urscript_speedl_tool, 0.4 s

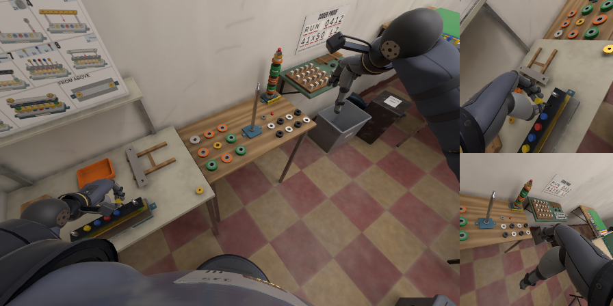R 294 332 432, 0 100 0, 18 0 98, 96, tips 15 -12 123, 21 106 124, 4 106 125, -13 107 122, -28 104 102. L -361 577 217, 0 100 0, 3 0 -100, 8, tips 15 -35 124, 24 -57 125, 6 -59 125, -10 -42 58, -21 -41 52. Base. Camera 1520, 0 82 58, 100 0 0

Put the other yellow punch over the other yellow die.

speedl(in_tool([0.000, 0.000, 0.000, 0.00, 0.00, 0.00]), a=5) # right
rq_move(0) # right
set_thumb([0.000, 0.000, 0.000]) # right
set_index([0.000, 0.000, 0.000]) # right
set_middle([0.000, 0.000, 0.000]) # right
set_ring([0.000, 0.000, 0.000]) # right
set_little([0.000, 0.000, 0.000]) # right
speedl(in_tool([0.008, 0.012, 0.011, 0.00, 0.00, 0.00]), a=5) # left
rq_move(255) # left
set_thumb([0.000, 0.000, 0.000]) # left
set_index([0.000, 0.000, 0.000]) # left
set_middle([0.000, 0.000, 0.000]) # left
set_ring([0.000, 0.000, 0.000]) # left
set_little([0.000, 0.000, 0.000]) # left
set_base([0.000, 0.000, 0.000])
